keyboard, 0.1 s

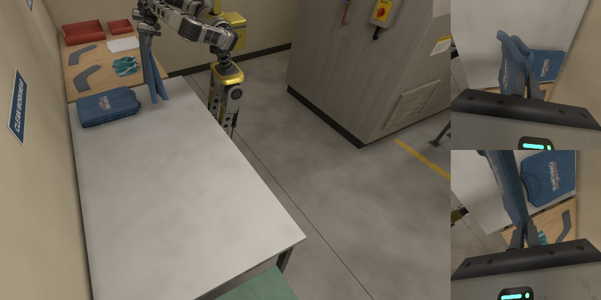R -479 567 1488, -29 95 -11, -89 -31 -34, 8. L -408 567 1304, -29 95 -12, -88 -31 -35, 7. Base. Camera 973, -1 71 70, 100 1 0

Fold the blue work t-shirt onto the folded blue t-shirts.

R> w1 x1 L> w2 x2
